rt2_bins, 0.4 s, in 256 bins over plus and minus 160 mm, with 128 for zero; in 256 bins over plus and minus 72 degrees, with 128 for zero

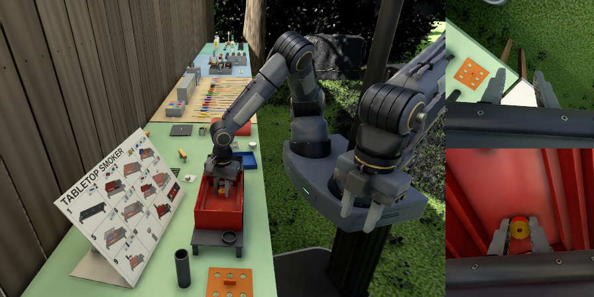R 444 -32 74, 0 1 -100, 85 -53 0, 25. L 273 391 295, 0 0 -100, -34 94 0, 38. Base. Camera 618 729 675, -20 -85 -48, -97 23 -1

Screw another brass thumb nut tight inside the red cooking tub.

0 128 128 128 128 128 70 210 128 128 128 128 128 128 166 128 128 128
